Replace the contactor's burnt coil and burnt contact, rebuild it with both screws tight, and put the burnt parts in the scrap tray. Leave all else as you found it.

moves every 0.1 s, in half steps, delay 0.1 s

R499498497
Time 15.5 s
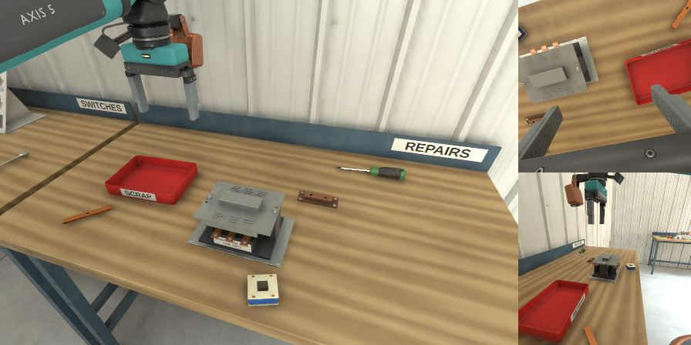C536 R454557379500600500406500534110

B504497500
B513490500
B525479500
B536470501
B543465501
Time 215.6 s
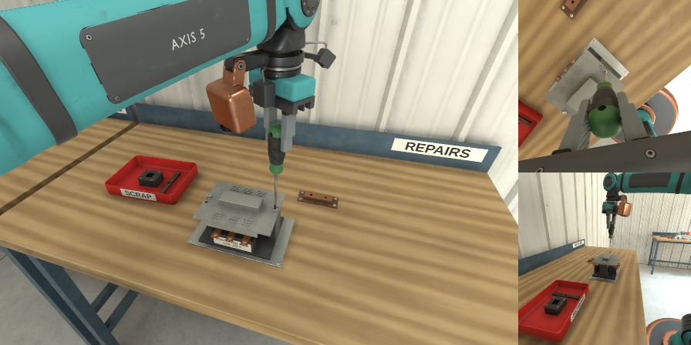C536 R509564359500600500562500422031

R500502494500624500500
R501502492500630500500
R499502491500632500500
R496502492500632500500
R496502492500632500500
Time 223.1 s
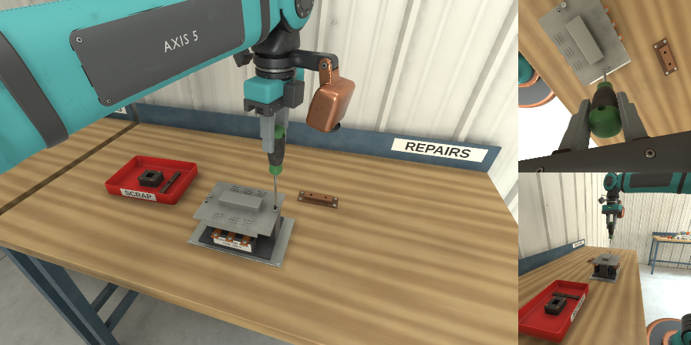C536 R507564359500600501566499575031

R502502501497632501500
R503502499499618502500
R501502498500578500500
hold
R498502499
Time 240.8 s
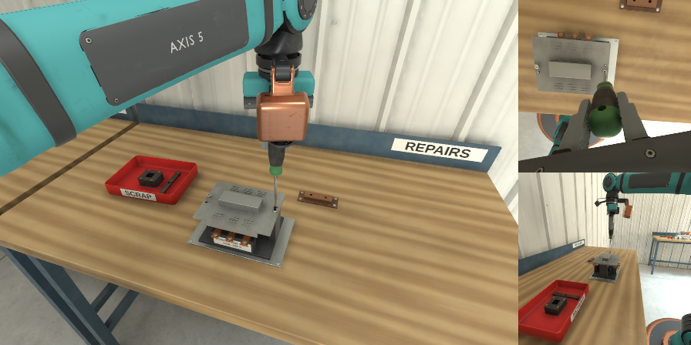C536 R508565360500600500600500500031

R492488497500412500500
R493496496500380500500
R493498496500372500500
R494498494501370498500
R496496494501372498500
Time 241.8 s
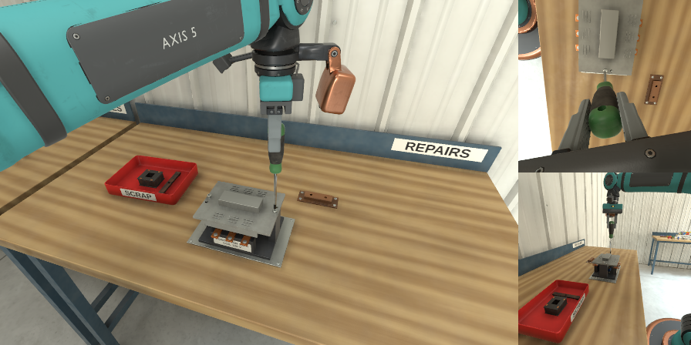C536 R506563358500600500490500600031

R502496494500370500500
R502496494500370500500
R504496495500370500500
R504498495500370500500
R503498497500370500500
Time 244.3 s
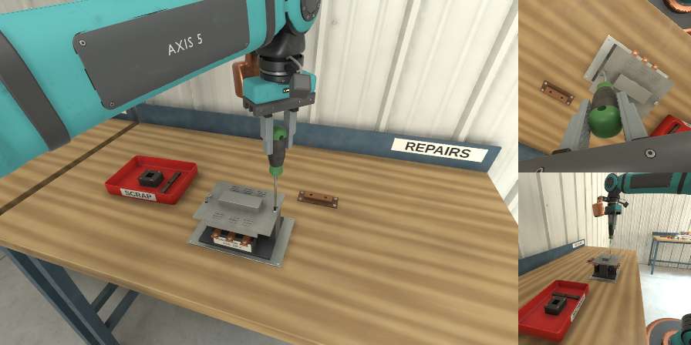C536 R508565357500600500407500463031

R492502499498632499500
R492502499498630499500
R494502500500630500500
R496502501499632502500
R495502503497632501500
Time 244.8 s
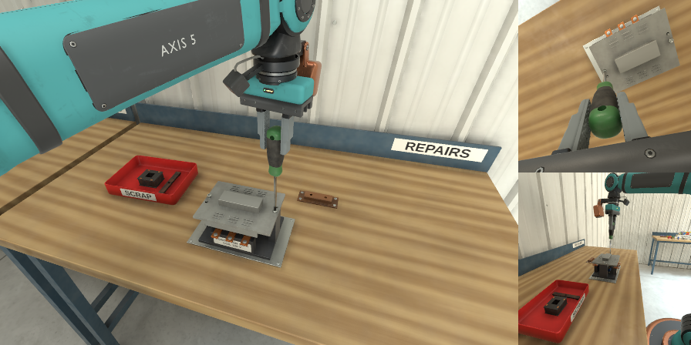C536 R507565358500600501419500559031

R497502503497632501500
R497502503497632501500
R497502503497632501500
R499502504497632501500
R499502504497632501500
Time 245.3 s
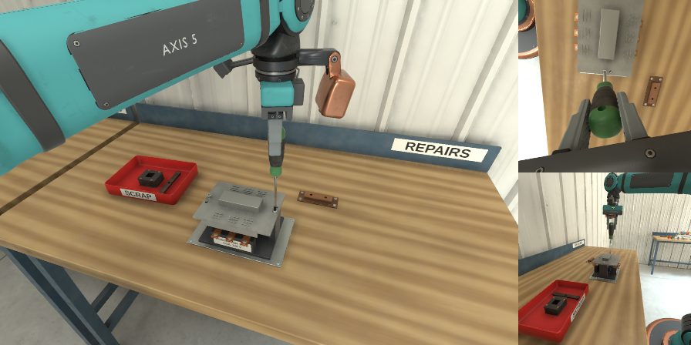C536 R507565359500600501509499600031

R501502503499632502500
R501502503499630502500
R502502501499630502500
R502502501497630501500
R502496501499604502500
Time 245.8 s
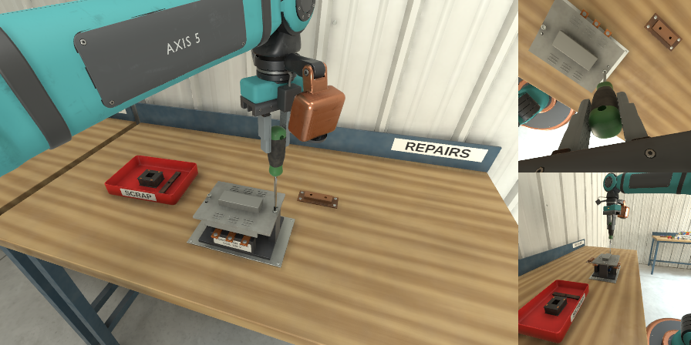C536 R507565360500600500589500545031

R500488500499560502500
R498484499500494500500
R494486498500432500500
R493494496500390500500
R493498496500374500500
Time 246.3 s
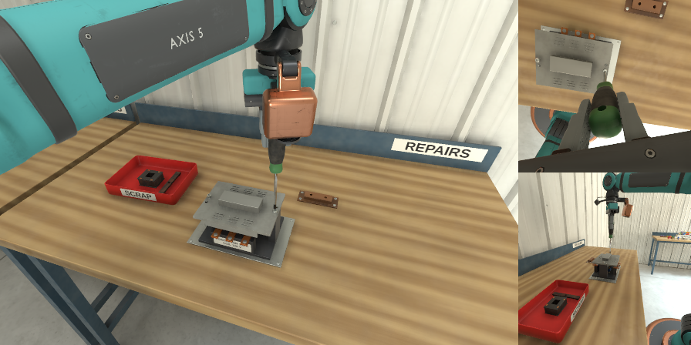C536 R508564360500600500599500517031

R493498496501372498500
R494496494501372498500
R494496494501370498500
R496496492500370500500
R498498493500370500500
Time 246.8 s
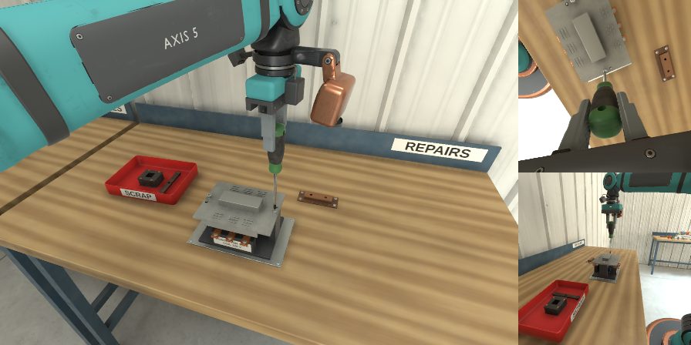C536 R506564359500600500539500592031

R499498491500372500500
R499498491502370501500
R500496494502370501500
R502496494502370501500
R504496495500372500500
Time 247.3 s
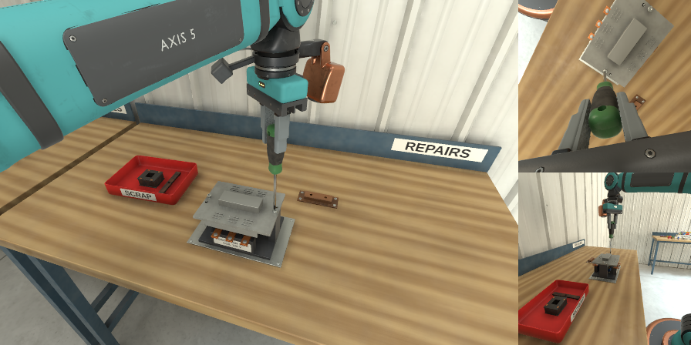C536 R506564358500600500441500581031

R504498495500372500500
R503498497500370500500
R504498499500370500500
R504496499500370500500
R504496499500370500500
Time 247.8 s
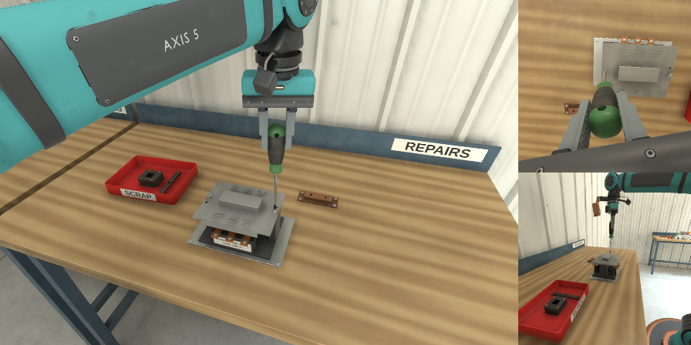C536 R508564357500600500400500493031

R503498499500370500500
R502498501500370500500
R501498503500370500500
R501496504500370500500
R499498504500372500500
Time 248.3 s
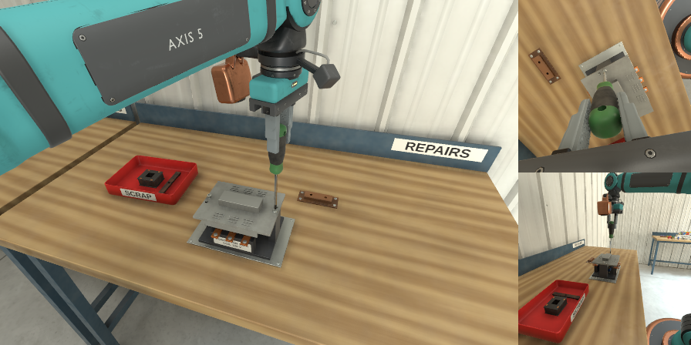C536 R509564358500600500454500411031

R499500504500392500500
R499508502500434500500
R498512499
hold
hold
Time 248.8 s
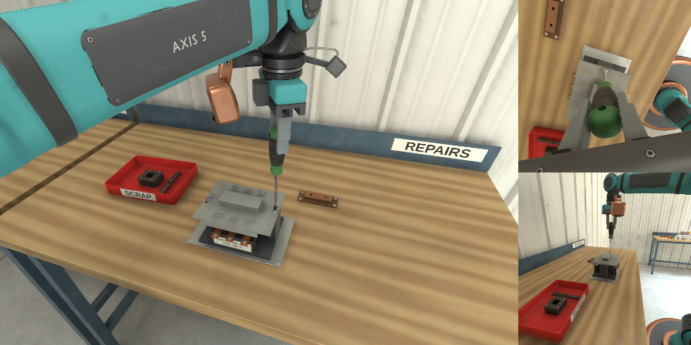C536 R509565359500600500522500402031

R498500499500500500500
hold
hold
R499502496500544500500
R498502493500590500500
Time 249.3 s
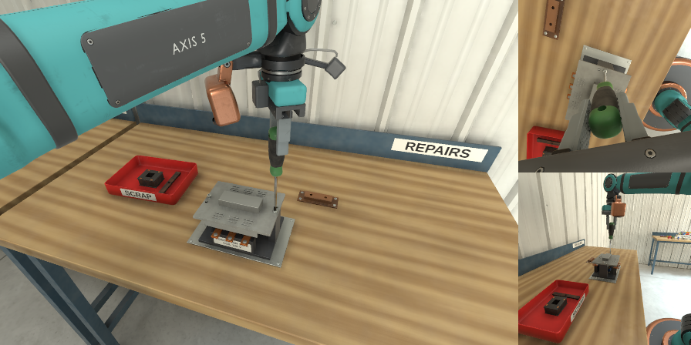C536 R509565359500600500522500403031

R498502493500624500500
R496502492500630500500
R496502494500632500500
R496502494500632500500
R496502494500632500500
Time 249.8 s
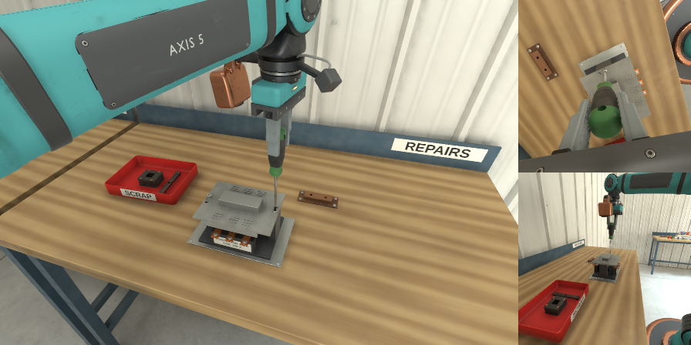C536 R508565358500600500443500418031

R493502496500632500500
R493502496498632499500
R492500497498632499500
R494500500497632501500
R494500500498632499500
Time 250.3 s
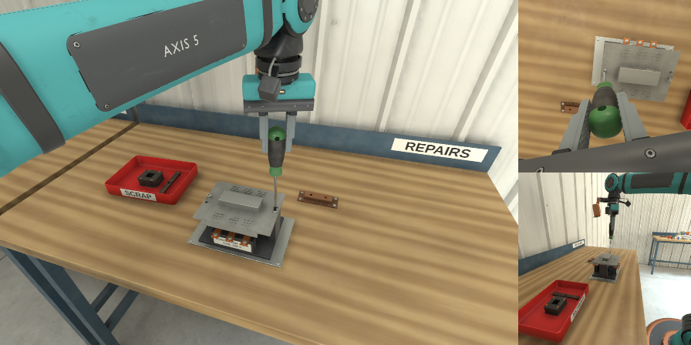C536 R507565357500600501400500506031

R494502500498632499500
R494502500500632500500
R495502503500632500500
R497502503497632501500
R496502505497632501500
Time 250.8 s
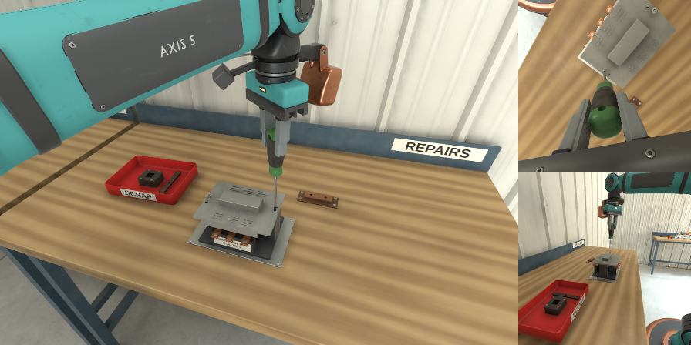C536 R507565358500600501454499589031

R497502503497612501500
R497502501497570501500
hold
hold
hold
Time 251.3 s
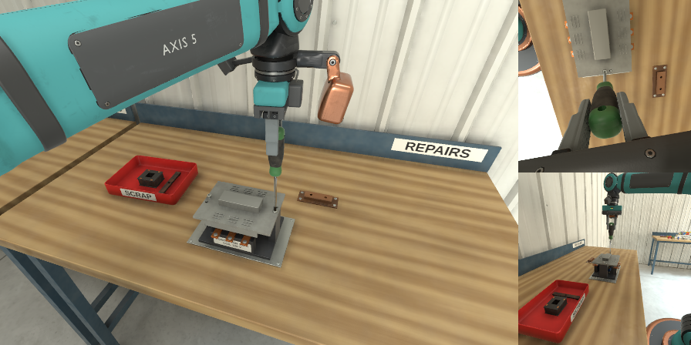C536 R506565359500600500520500598031

R497500497500522500500
R498500499500536500500
R498502499499534502500
hold
hold
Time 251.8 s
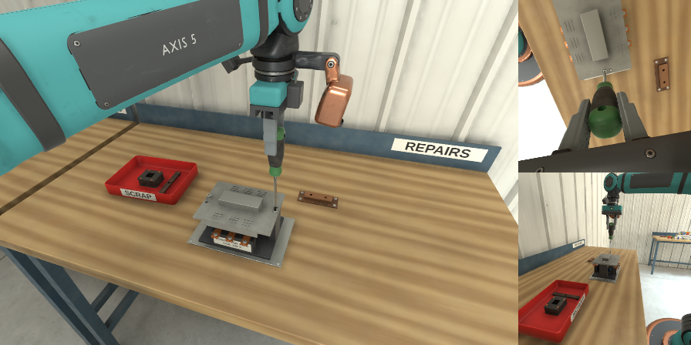C536 R506565359500600501534499594031

hold
R498502499500522500500
R498502499500536500500
R498502499500534500500
hold
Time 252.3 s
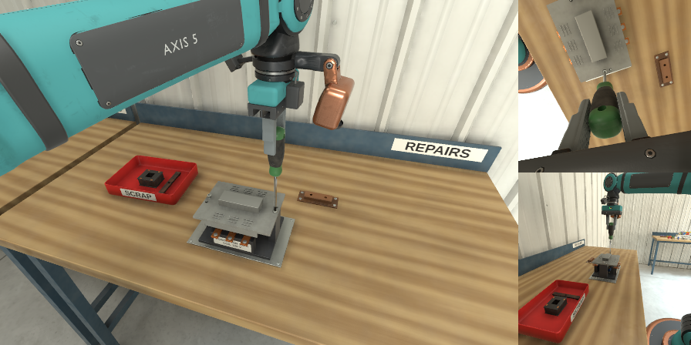C536 R507565359500600500543499590031

R498502499499510502500
hold
hold
R497500497500496500500
R497498497500490500500
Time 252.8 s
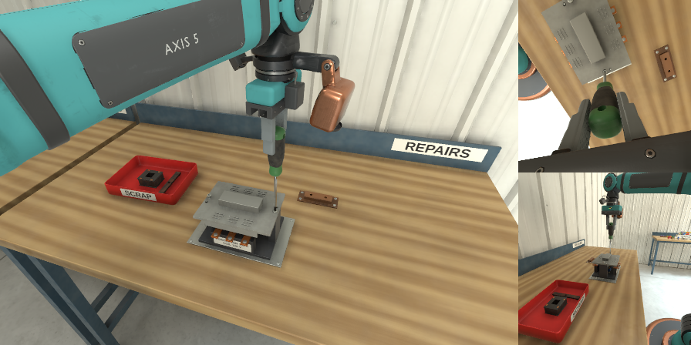C536 R507565359500600500549500587031

R497490497500488500500
R499482497
R496478499500494500500
R494480498500488500500
R487480502500464500500
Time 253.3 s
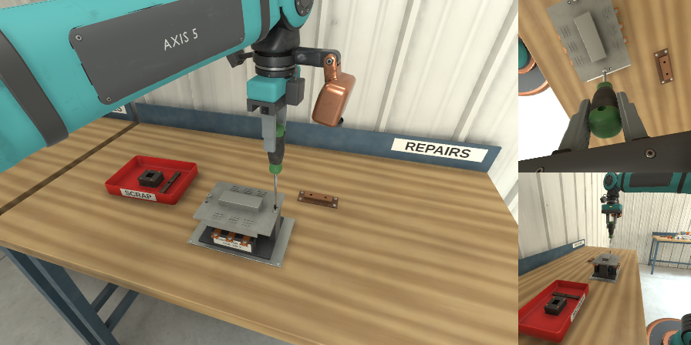C536 R507563359500600500544500590031

R482478504500434500500
R472478507500402500500
R468482508500378500500
R461486508500366500500
R461488508500362500500
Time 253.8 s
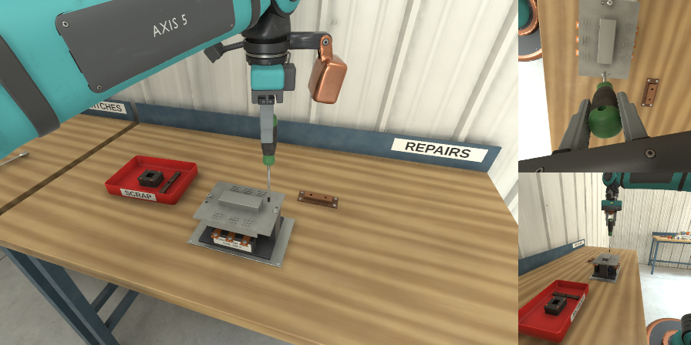C536 R502559361500600500489500599031

R461490508502362501500
R463490511502362501500
R463492511500362500500
R463494511500362500500
R461496508500360500500
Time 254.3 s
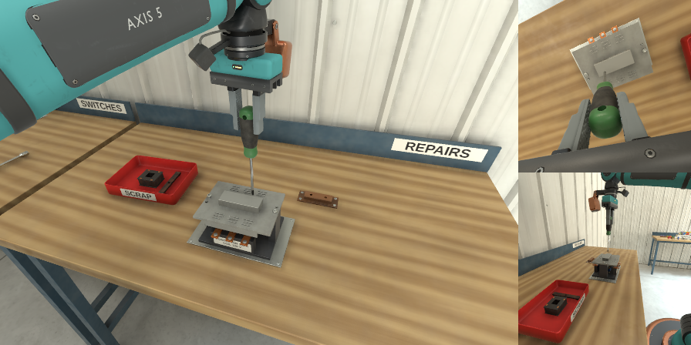C536 R495558363500600500412500547031

R463496509499360502500
R463496509499360502500
R463496511499362502500
R463498509502362501500
R461500508502362501500
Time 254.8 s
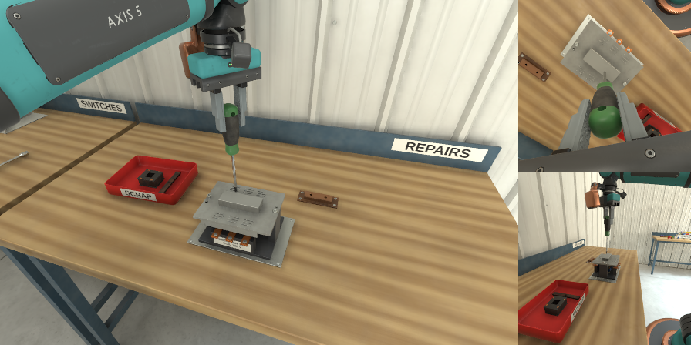C536 R486557366500600500425500434031

R463502509500362500500
R463504511500362500500
R463506509500366500500
R466508507500374500500
R473508506500400500500
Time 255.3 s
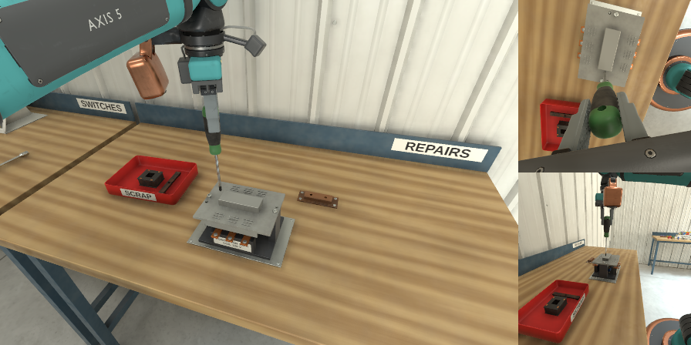C536 R477558368500600500523500403031

R482506504498430499500
R489502502500462500500
R494498500500484500500
R499498497
hold
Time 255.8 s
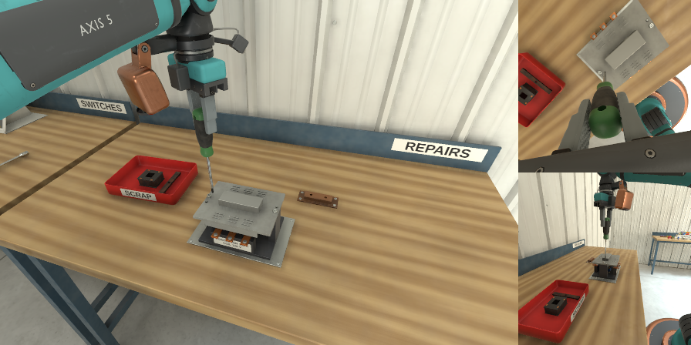C536 R473560369500600500569500427031

R501498498500500500500
R498498499500498500500
R496498501500492500500
R491502503500484500500
R485506508500472500500
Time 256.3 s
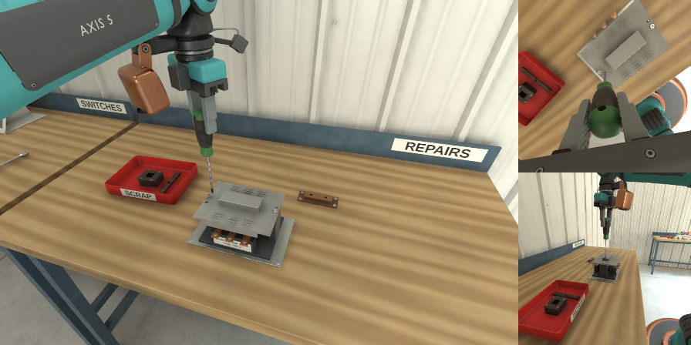C536 R473560370500600500570500429031

R482512511500466500500
R484516509500472500500
R490516505500484500500
R496512501
R499508497500498500500
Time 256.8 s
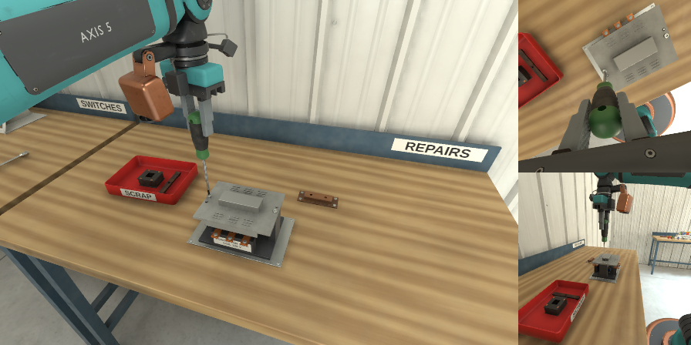C536 R470563372500600500583500444031

hold
hold
hold
R501504496499544502500
R502504494499588502500
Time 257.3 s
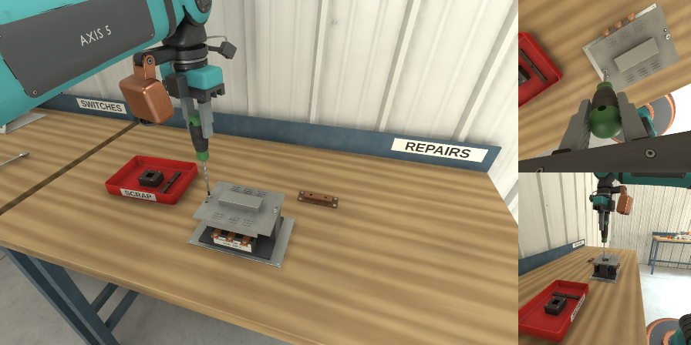C536 R470564372500600500582500443031

R502502494500622500500
R500502494500630500500
R498502493500632500500
R499502491500632500500
R499502491499630502500
